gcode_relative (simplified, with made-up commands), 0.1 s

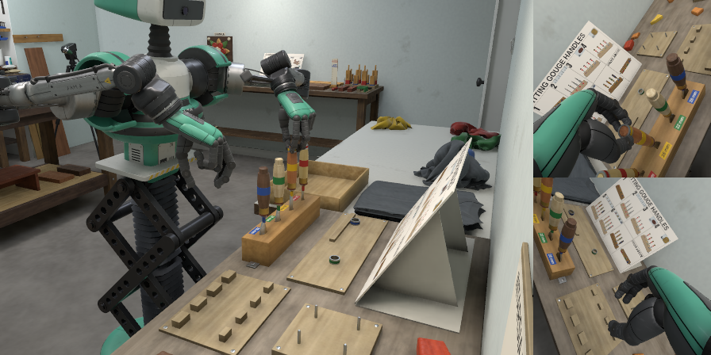R 437 -384 255, 0 0 -100, 82 57 0, 34, tips 15 22 125, 24 71 126, 6 71 126, -10 41 66, -21 39 59. L 448 -13 233, -2 -1 -100, -87 50 1, 13, tips 16 -33 124, 24 -61 125, 5 -61 124, -10 -43 56, -22 -42 50. Base. Camera 901 -1038 524, -43 84 -32, 89 45 0

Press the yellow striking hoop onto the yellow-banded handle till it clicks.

T1 G91 G1 X0.0 Y0.0 Z0.0 A0.0 B0.0 C0.0 S33.9
T2 G91 G1 X0.0 Y0.0 Z0.0 A0.0 B0.0 C0.0 S0.2
